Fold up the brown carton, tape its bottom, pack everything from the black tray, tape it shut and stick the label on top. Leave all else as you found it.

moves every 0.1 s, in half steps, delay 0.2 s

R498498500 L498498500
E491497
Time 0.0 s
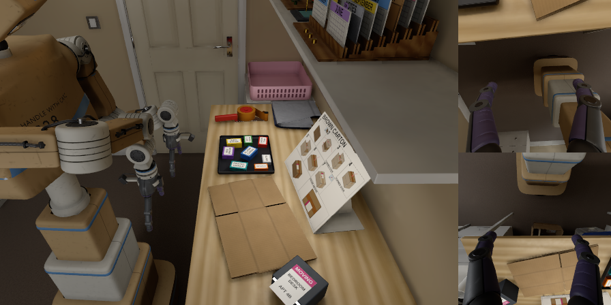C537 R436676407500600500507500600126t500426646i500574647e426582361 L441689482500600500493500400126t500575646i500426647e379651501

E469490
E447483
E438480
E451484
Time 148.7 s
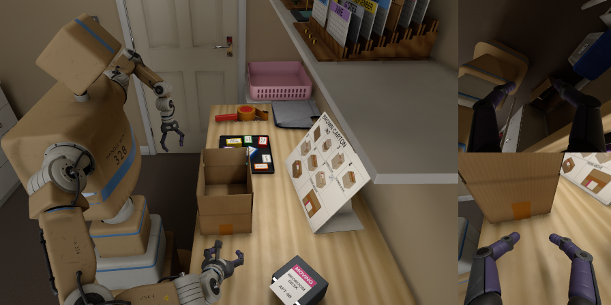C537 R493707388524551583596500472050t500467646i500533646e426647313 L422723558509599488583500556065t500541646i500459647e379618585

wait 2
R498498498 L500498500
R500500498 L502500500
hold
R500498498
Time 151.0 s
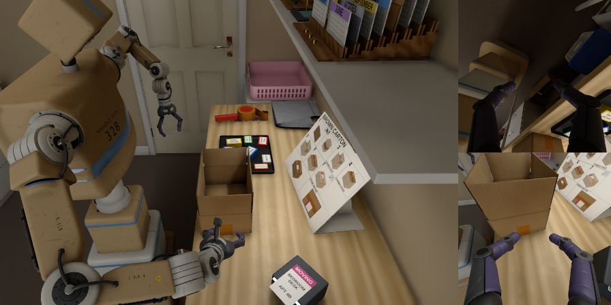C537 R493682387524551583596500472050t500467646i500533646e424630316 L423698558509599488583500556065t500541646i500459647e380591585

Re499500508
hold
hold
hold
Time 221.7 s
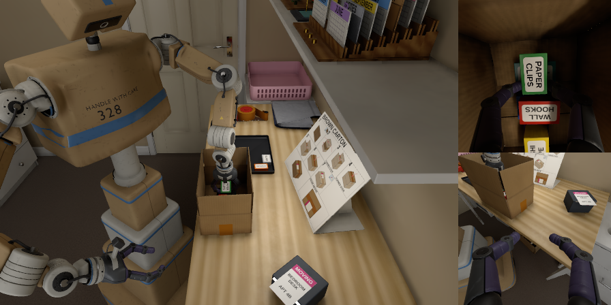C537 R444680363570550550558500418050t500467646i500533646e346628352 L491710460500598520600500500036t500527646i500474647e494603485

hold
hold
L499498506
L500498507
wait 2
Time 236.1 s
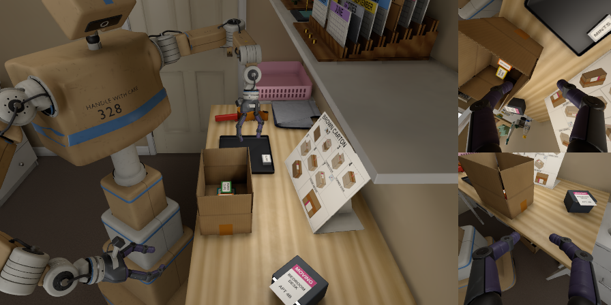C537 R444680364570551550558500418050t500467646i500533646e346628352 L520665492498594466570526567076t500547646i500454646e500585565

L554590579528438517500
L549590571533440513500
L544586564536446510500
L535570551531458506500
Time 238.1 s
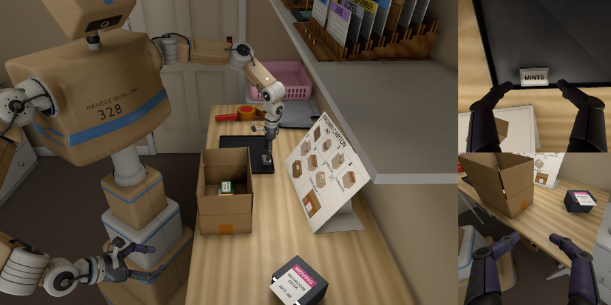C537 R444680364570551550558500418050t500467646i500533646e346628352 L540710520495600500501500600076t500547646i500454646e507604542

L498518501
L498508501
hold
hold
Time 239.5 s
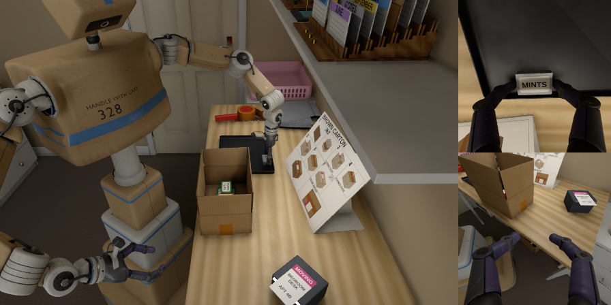C537 R444680364570551550558500418050t500467646i500533646e346628352 L540716520495600500501500600059t500537646i500462646e507608539

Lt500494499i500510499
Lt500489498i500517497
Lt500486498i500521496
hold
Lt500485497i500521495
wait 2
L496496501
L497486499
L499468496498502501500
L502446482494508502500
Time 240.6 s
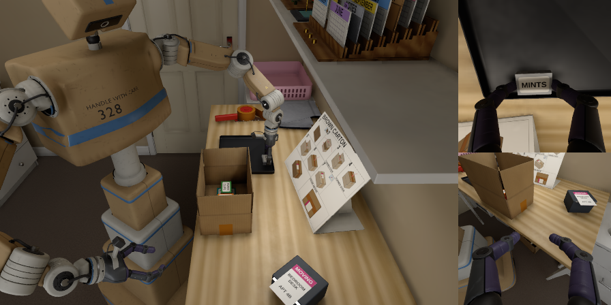C537 R444680364570551550558500418050t500467646i500533646e346628352 L540716520495600500501500600055t500535646i500464646e507607540

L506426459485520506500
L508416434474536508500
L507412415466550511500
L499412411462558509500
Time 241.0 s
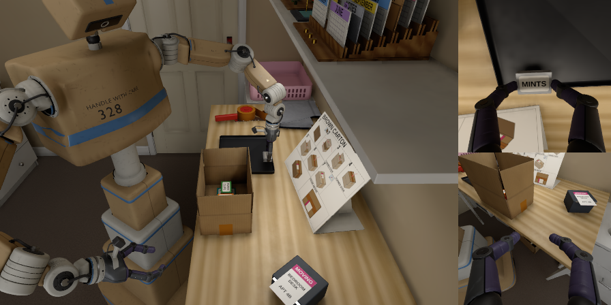C537 R444680364570551550558500418050t500467646i500533646e346628352 L541704514492599493512508599054t500535646i500464646e508599542

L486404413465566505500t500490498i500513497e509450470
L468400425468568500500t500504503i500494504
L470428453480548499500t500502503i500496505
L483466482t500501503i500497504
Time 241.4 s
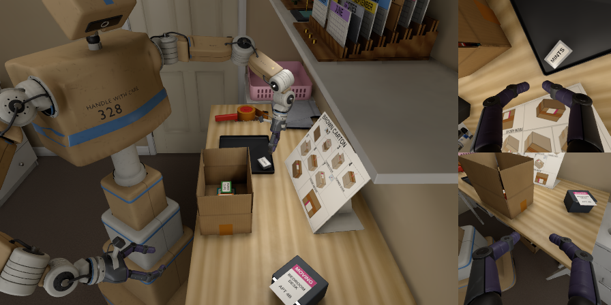C537 R444680363570551550558500418050t500467646i500533646e346628352 L540685495481595474551532580015t500518643i500487641e510589538

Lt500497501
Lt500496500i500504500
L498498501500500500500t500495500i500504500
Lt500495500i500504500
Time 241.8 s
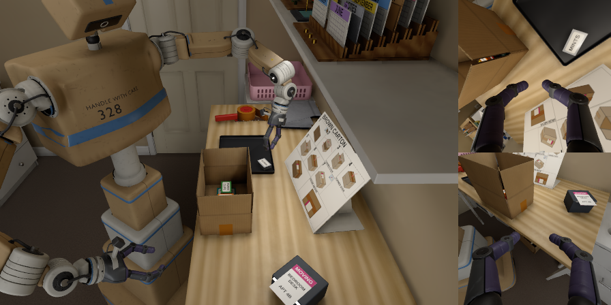C537 R444680363570551550558500418050t500467646i500533646e346628352 L537678491477593472562537569021t500520646i500482646e510587538

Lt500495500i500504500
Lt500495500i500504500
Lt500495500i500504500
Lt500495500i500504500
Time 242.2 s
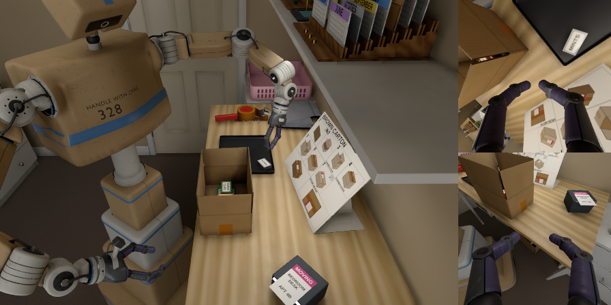C537 R444680364570551550558500418050t500467646i500533646e346628352 L537678491477593472563536569010t500513646i500487646e510587537

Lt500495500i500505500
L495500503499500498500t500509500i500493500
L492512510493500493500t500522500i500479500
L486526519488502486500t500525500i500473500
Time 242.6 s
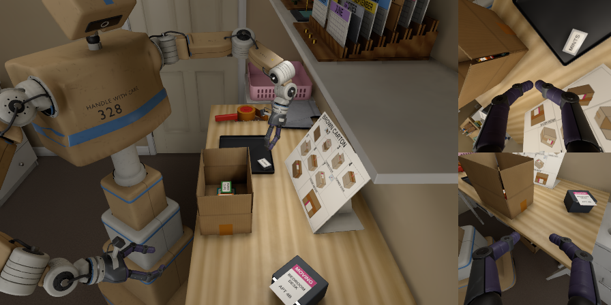C537 R444680363570551550558500418050t500467646i500533646e346628352 L537678491477593472563536569000t500508646i500491647e510587538

L479546536480504475500t500518500i500480500
L469556550478510464500t500509500
L467550561490518461500
L472538565506524462500
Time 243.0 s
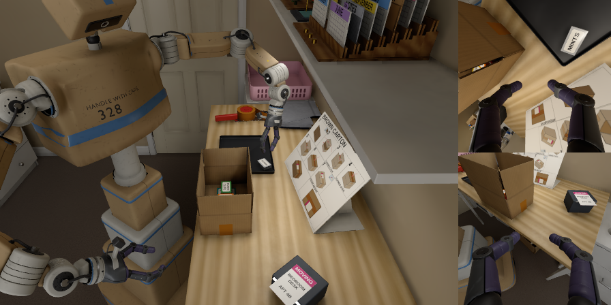C537 R444680363570550550558500418050t500467646i500533646e346628352 L534686496488592463569534564052t500534646i500466647e504592556

L490528560526526470500
L505524553538524481500
L510518536535520488500
L510512525524512493500
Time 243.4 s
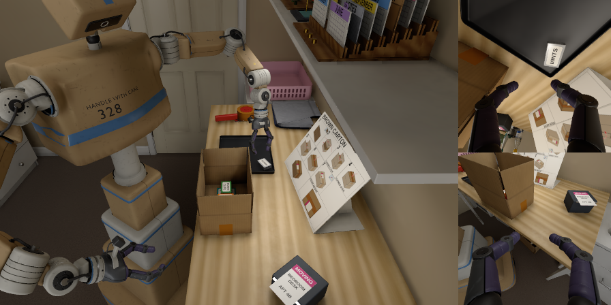C537 R444680364570551550558500418050t500467646i500533646e346628352 L531694508505596472585511552056t500536646i500464647e502593562

L505504514512506497500
hold
hold
hold
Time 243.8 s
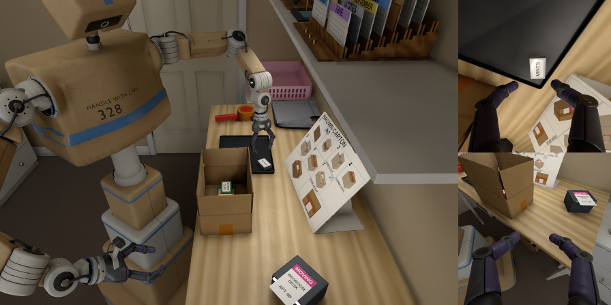C537 R444680364570551550558500418050t500467646i500533646e346628352 L533697513507599486589500546056t500536646i500464647e503593559

L500506500
L498516501
L498532504
L498544504
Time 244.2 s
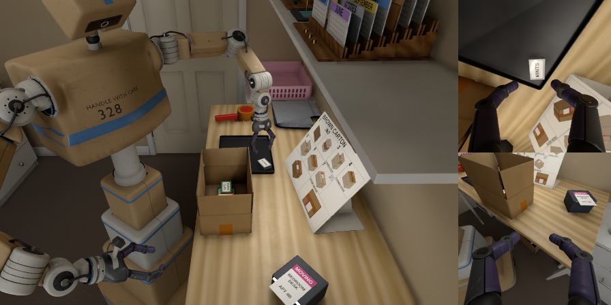C537 R444680364570551550558500418050t500467646i500533646e346628352 L533698513507599486589500546056t500536646i500464647e504594558

L499548506
L499546503
L498542501
L498536501
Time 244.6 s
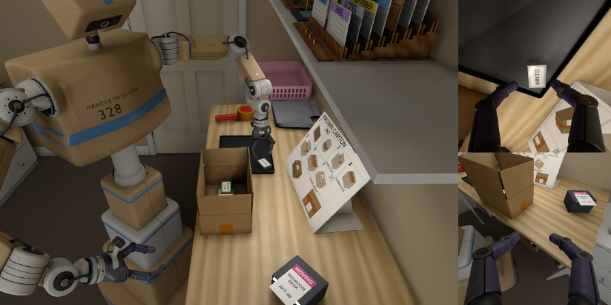C537 R444680364570551550558500418050t500467646i500533646e346628352 L533708514507599486589500546056t500536646i500464647e505599554

L497526502
L498516501
L498506501
L498500501500500500500
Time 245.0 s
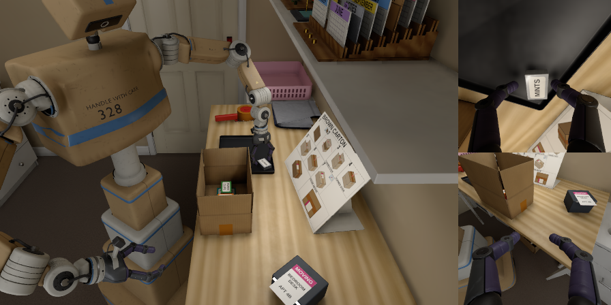C537 R444680364570551550558500418050t500467646i500533646e346628352 L533715514507599486589500546056t500536646i500464647e505603552

hold
hold
Lt500495500i500505500
hold
Lt500495500i500505500
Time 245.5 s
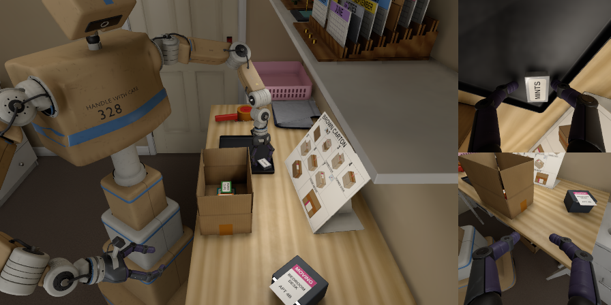C537 R444680364570551550558500418050t500467646i500533646e346628352 L533716514507599486589500546054t500535646i500465647e505603551

Lt500494500i500505500
Lt500494500i500505500
Lt500494500i500505500
Lt500494500i500505500
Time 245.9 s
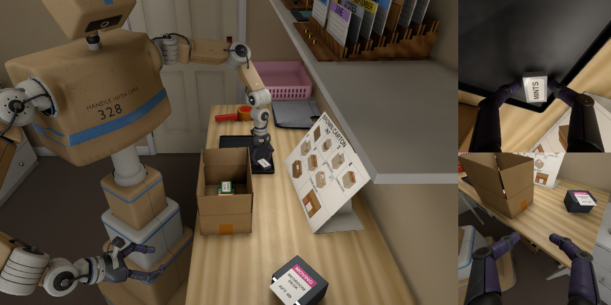C537 R444680364570551550558500418050t500467646i500533646e346628352 L533716514507599486589500546040t500528646i500471647e505603551

Lt500497499i500504499
Lt500493497i500512497
Lt500488496i500519494
Lt500486495i500520493
Li500521494
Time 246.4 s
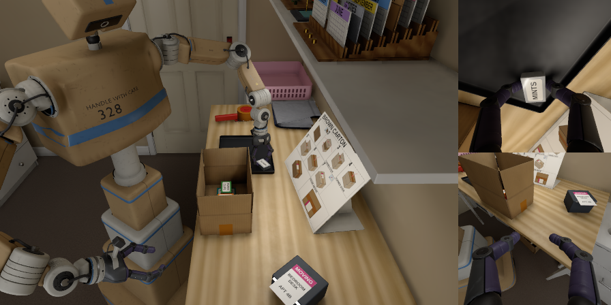C537 R444680364570551550558500418050t500467646i500533646e346628352 L533716514507599486589500546036t500525646i500473647e505603551

Lt500486496i500520494
hold
hold
L498496501
L497484499
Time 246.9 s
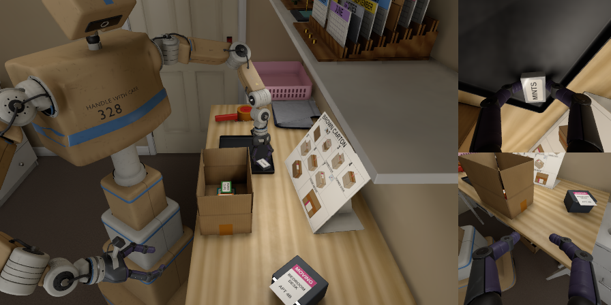C537 R444680364570551550558500418050t500467646i500533646e346628352 L533716514507599486589500546035t500524646i500473646e505603551

L497466499
L496438491498502501500
L494408473497506502500
L489388456494512502500
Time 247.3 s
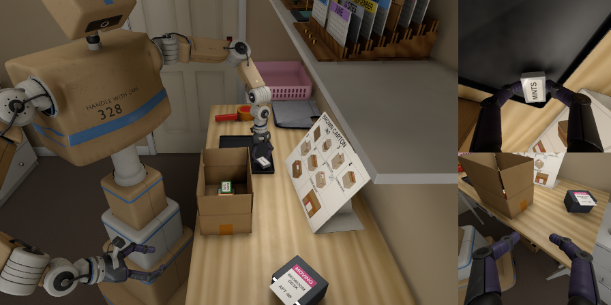C537 R444680364570551550558500418050t500467646i500533646e346628352 L533709513507599485589501545035t500524646i500473646e504600554

L485382442492516503500
L482380435489520502500
L478380433488522501500
L470384431489524498500e502452489
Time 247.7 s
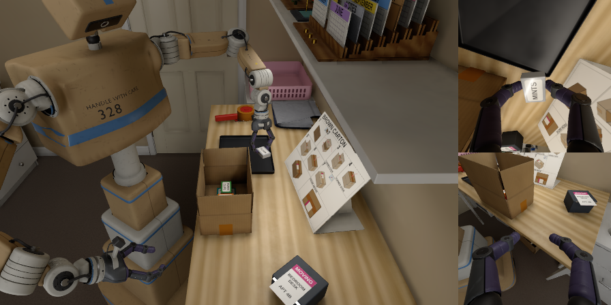C537 R444680364570550550558500418050t500467646i500533646e346628352 L530685502504598479594503535035t500524646i500473646e504589558

L460388428488526496500e503452486
L447404420489526495500
L432426411491522494500
L423452402494518495500
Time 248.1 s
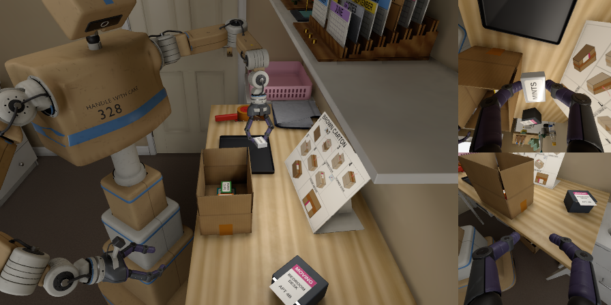C537 R444680364570550550558500418050t500467646i500533646e346628352 L523664487503596471598503518035t500524646i500473646e504580556

L417480397498514497500
L418506394504512499500e524486379
L423528395507510500500e515494359
L430546395510508500500
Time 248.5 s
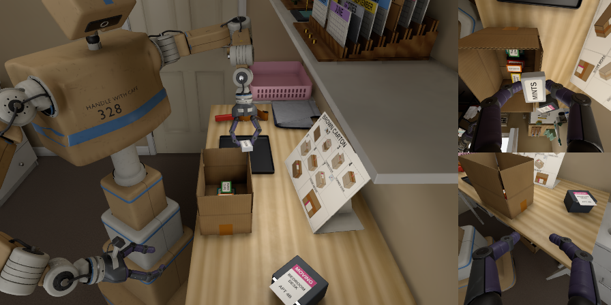C537 R444680364570551550558500418050t500467646i500533646e346628352 L507659465503595470600500507035t500524646i500473646e509576538

L439562401513506501500
L452580409513506501500
L467594423513506501500
L479606441510504500500
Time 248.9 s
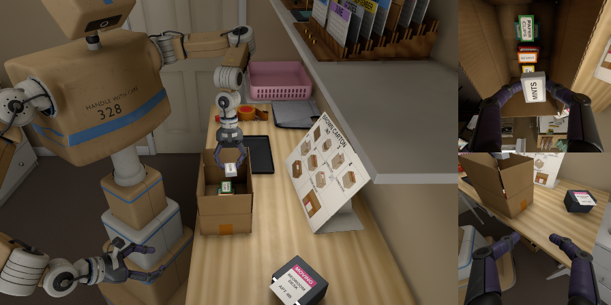C537 R444680363570551550558500418050t500467646i500533646e346628352 L494672444501598479600500502035t500524646i500473646e507582506

L490610464506502498500
L499596484e474564462
L502572496499500498500e482546481
L502548503
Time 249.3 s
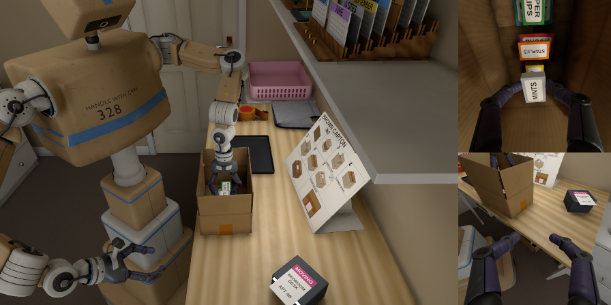C537 R444680363570551550558500418050t500467646i500533646e346628352 L491694434500599485600500500035t500524646i500473646e499596491

L502524503
L502512503
L501502504
hold
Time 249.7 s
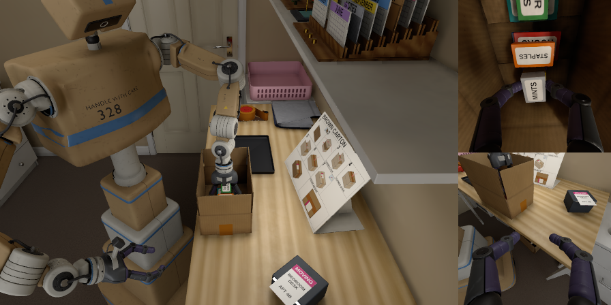C537 R444680363570550550558500418050t500467646i500533646e346628352 L491701434500599485600500500035t500524646i500473646e498601489

hold
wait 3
L501496504
hold
hold
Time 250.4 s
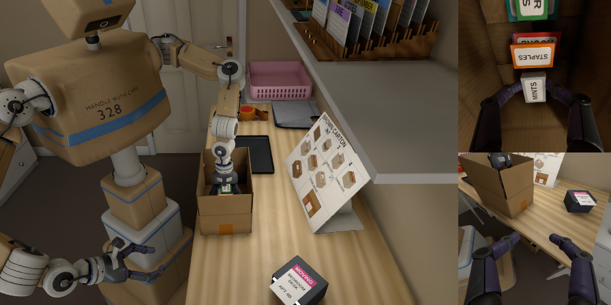C537 R444680363570550550558500418050t500467646i500533646e346628352 L491701434500599485600500500035t500524646i500473646e498601490

hold
Lt500493498i500511497
Lt500501500i500501500
Lt500502500i500498500
Lt500504500i500496500
Lt500508500i500492500
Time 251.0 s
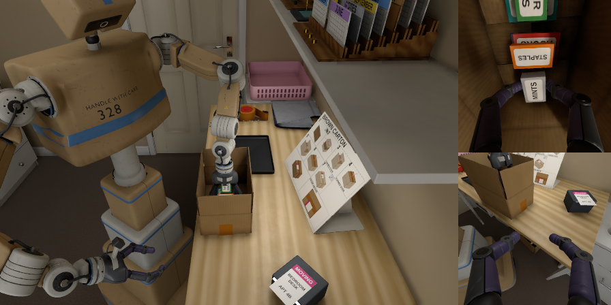C537 R444680363570550550558500418050t500467646i500533646e346628352 L491701434500599485600500500037t500526646i500473647e498601490

Lt500508500
Lt500505500i500497500
hold
hold
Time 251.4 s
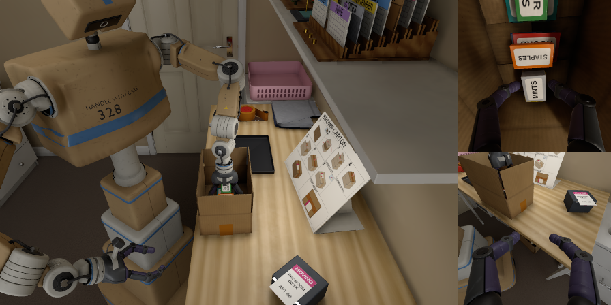C537 R444680363570550550558500418050t500467646i500533646e346628352 L491701434500599485600500500052t500534646i500466647e498601490

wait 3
R492494503505502494500 L499482506t500497499i500504499
R484490501514506485500 L500460507t500493499i500509499
R475482495528508474500 L500426510t500499500i500501500
R473472492538508467500 L499400513i500498501
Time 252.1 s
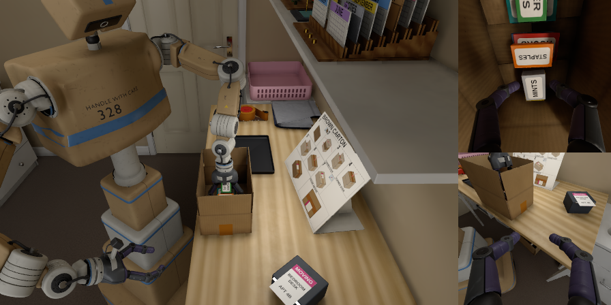C537 R442679363574545551556502417050t500467646i500533646e344629353 L491698435500599484600500500046t500532645i500469646e499598491

R487462492540498470500 L499386513
R507456495534486479500 L499384513499500503500e509422520
R523456509512472492500 L502394513498494508500t500501500i500499500
R529464524485462503500 L503416512496486515500
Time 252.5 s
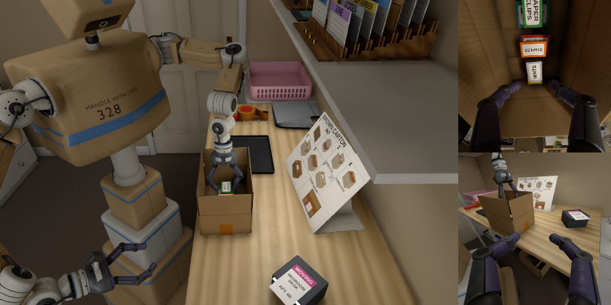C537 R440672361579515560559513420050t500467646i500533646e348630353 L491675437500599483600500500049t500533646i500468647e503584496

R525476534466460511500 L502446513490472528500
R518488534457462515500 L502474513487460541500
R509494528463472513500 L502494513488456547500
R505494518475482510500 L503498512491452550500
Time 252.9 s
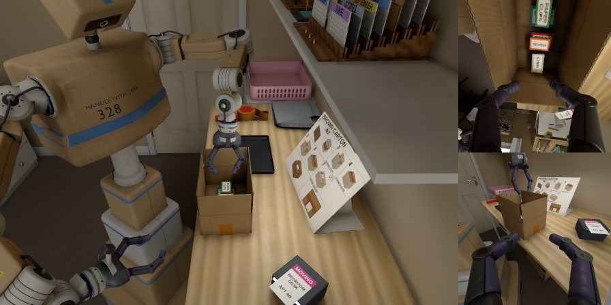C537 R445668367559531574577504437050t500467646i500533646e362619347 L491664438486596476597518518050t500534646i500467647e507580507

R501496512487490506500 L503498512496452551500
L503496512503452551500
L505496511509452552500
L504494509513454551500
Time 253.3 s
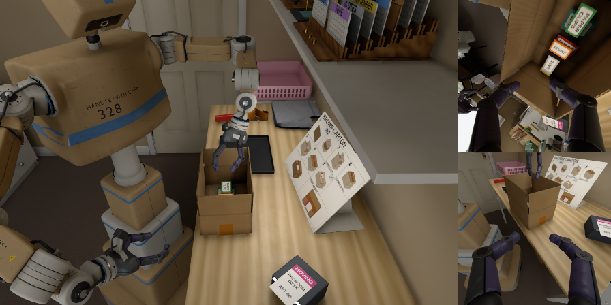C537 R445668369551543575583500444050t500467646i500533646e366615345 L492663440463586465572550548050t500534646i500467647e510589518

L504494509517454549500
L505492511520452547500
L505492511523452547500
L506490508522454546500
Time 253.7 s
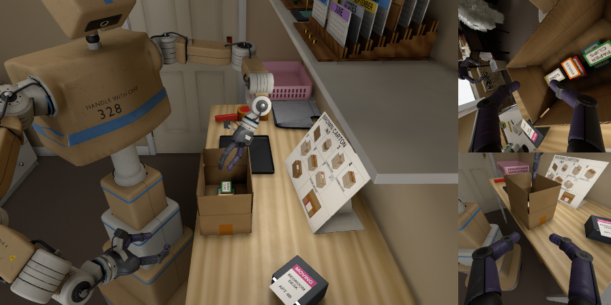C537 R445668369551543575583500444050t500467646i500533646e366615345 L493662441448574458529562573050t500534646i500467647e510595522

L507490507520452547500
L507492507519450545500
L507492510519452545500
L508492512519452545500e493530536
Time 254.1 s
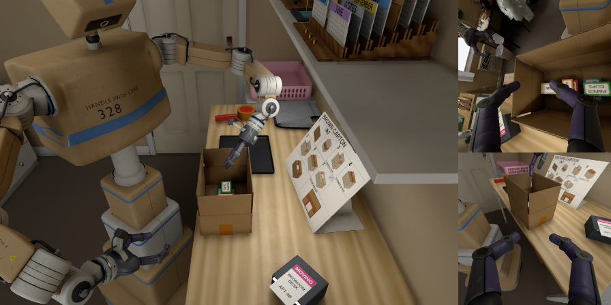C537 R445668369551543575583500444050t500467646i500533646e366615345 L494660442441562449481551584050t500534646i500467647e509602526

L510492510518450548500e491532543
L508492512516450548500
L509494516514452546500
L508494519515456543500
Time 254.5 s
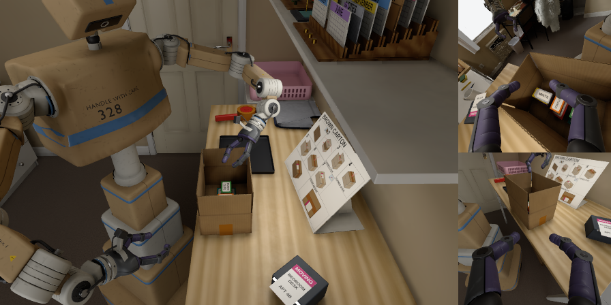C537 R445668369551543575583500444050t500467646i500533646e366616345 L497658444443549434434522572050t500534646i500467647e507609536

L504496517511468534500
L501496512507480522500
L499496506502488511500
L499498503501496504500
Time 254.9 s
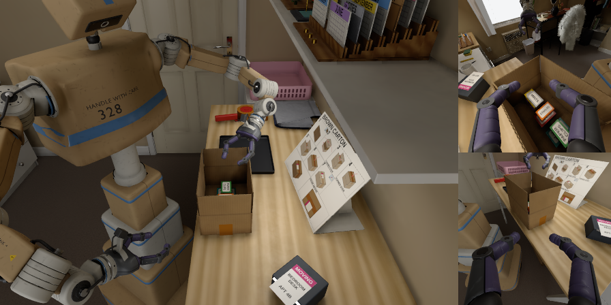C537 R445668369551543575583500444050t500467646i500533646e366616345 L498658446448543426419501558050t500534646i500467647e503614545

hold
hold
hold
hold
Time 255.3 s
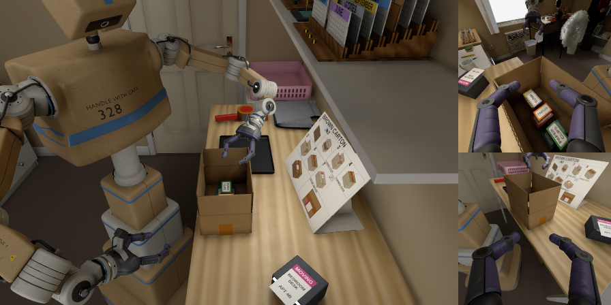C537 R445668369551543575583500444050t500467646i500533646e366616345 L499658447448542425418500557050t500534646i500467647e503615545

L496496501
R497496507 L496498501
L496498501
hold
R498498501
hold
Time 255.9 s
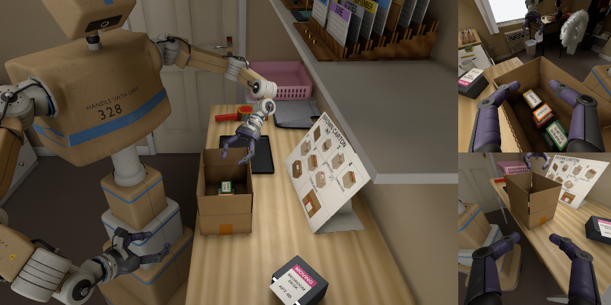C537 R445668369551543575583500444050t500467646i500533646e365616345 L498658446448542425418500557050t500534646i500467647e503615545

B500499503
B500498512
B500495526
B501493540
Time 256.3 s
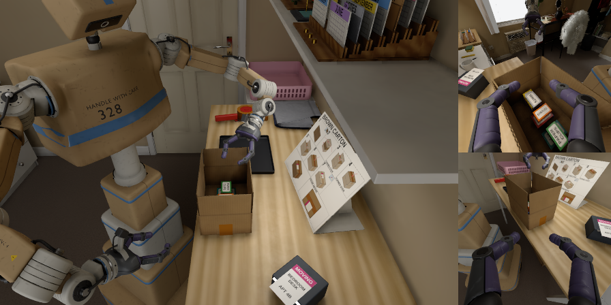C537 R447668369550543576583500445050t500467646i500533646e367616344 L498658447449542425417500556050t500534646i500467647e502615546

B501490551
B501488561
B501487568
B501487574
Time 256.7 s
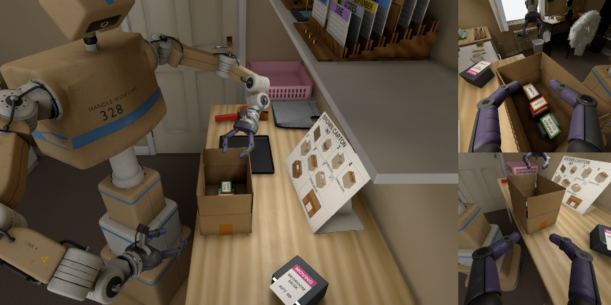C537 R461668376536542583591500460050t500467646i500533646e384616339 L499658461463542417409500541050t500534646i500467647e488615558

R497496503 B502486578
B502485577
B501486572
B501487569
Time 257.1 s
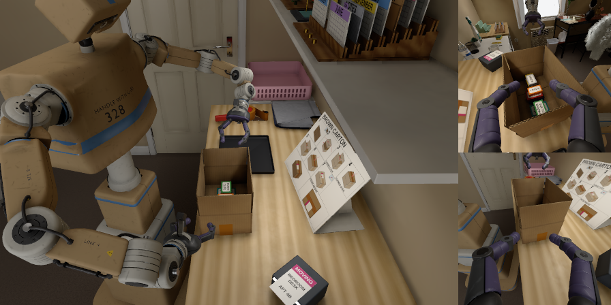C537 R476668386520543588598500478050t500467646i500533646e411616334 L497658477480542412403500522050t500534646i500467647e465615571

B501489559
B501491549
B500493536
B500496523
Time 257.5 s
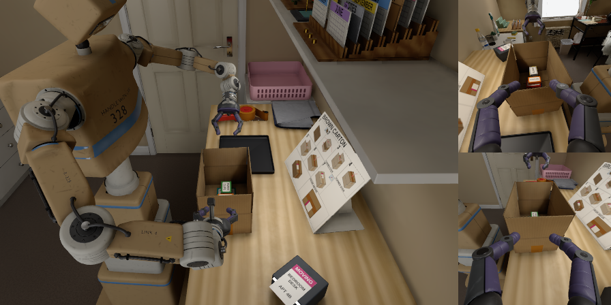C537 R489668399502543590600500497050t500467646i500533646e433616336 L492658492497542409400500503050t500534646i500467647e444615578

hold
hold
hold
R496498502 B500500500
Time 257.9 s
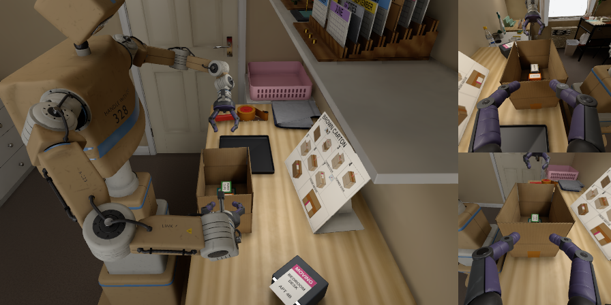C537 R491668401500543590600500500050t500467646i500533646e438616336 L491658495499542409400500501050t500534646i500467647e439615579

R496508500e508520510 L496508500e504528488
R496524500e510542516 L496524500e502558482
R496536502e510554518 L498536500e504572478
R498532502e510552516 L498534500e504566480
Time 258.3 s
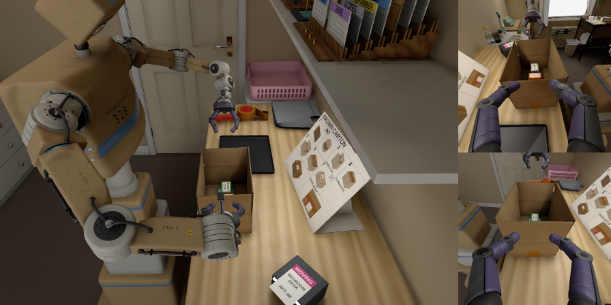C537 R490671401500543590600500500050t500467646i500533646e438620338 L491661495499542409400500501050t500534646i500467647e439621578

R498520502e510536516 L496522500e506548480
Re510518514 L496508500e506526484
hold
hold
